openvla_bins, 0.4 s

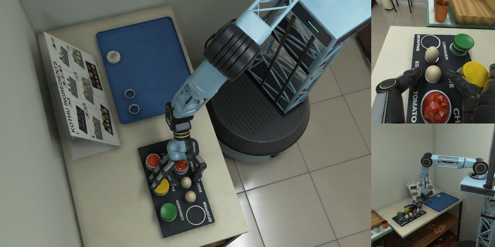R 2 212 1691, 8 92 38, -97 16 -16, 51, tips 0 -40 176, 30 126 156, 0 35 178, -30 126 155. Camera 1702, 6 -36 -93

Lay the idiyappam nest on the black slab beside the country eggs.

128 126 124 128 128 128 93 128 128 128 128 128 128 128 129 128 128 128 128
